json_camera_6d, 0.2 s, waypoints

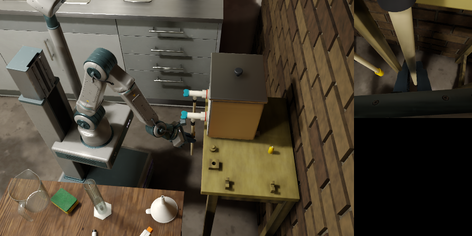R 71 97 1517, 71 25 65, 26 77 -58, 10. Base. Camera 2021, -2 -61 -80
{"arm": {"position": [0.071, 0.097, 1.517], "rotation": [0.652, -0.582, -0.486, 0.257, 0.772, -0.581], "gripper": 0.010}, "base": [0.000, 0.000, 0.000]}

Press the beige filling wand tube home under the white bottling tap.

{"arm": {"position": [0.071, 0.094, 1.512], "rotation": [0.650, -0.586, -0.484, 0.258, 0.770, -0.584], "gripper": 0.000}, "base": [0.000, 0.000, 0.000]}
